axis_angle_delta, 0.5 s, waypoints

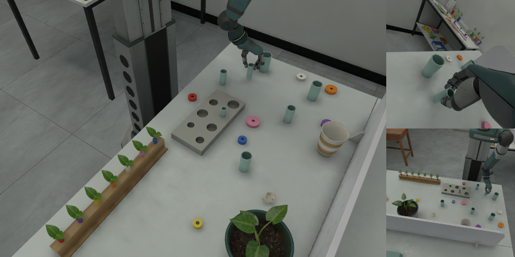R 340 203 78, 0 1 -100, 84 54 0, 19, tips 15 30 124, 24 63 125, 7 65 125. Base. Camera 918 -742 938, -45 46 -76, 72 70 0

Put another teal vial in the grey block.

position: 0.4 -10.7 3.0; rotation: 0.04 -0.11 -0.99 17.6; gripper: 0.5; thumb: 0.1 0.9 -0.2; index: -0.1 -0.3 -0.1; middle: -0.1 -0.6 -0.2
